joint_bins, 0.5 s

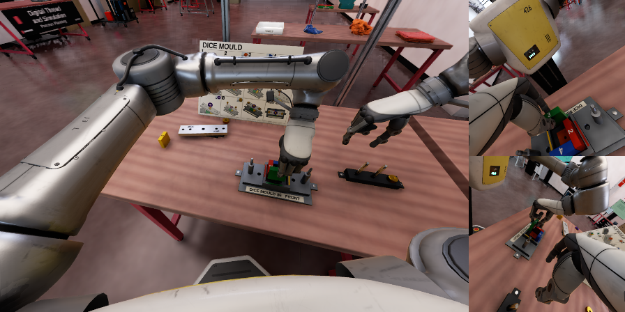R joints 63 117 -57 129 141 -58 -53, 407 -399 152, 0 0 -100, 30 95 0, 37, tips 13 14 134, 16 87 135, 7 47 80, -11 43 71. L joints 99 7 -69 90 134 -97 -92, 371 -168 99, -1 3 -100, 95 -31 -2, 2, tips 16 -37 135, 17 -62 136, 7 -48 70, -11 -46 61. Torso joints 632. Base. Camera 131 -11 466, 64 -6 -77, -10 -99 0

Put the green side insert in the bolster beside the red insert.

128 128 128 128 128 128 128 91 128 128 128 128 128 128 128 128 128 128 128 128 121 126 123 128 121 131 126 0 128 128 128 128 128 128 128 128 128 128 128 128 128 128 128 128
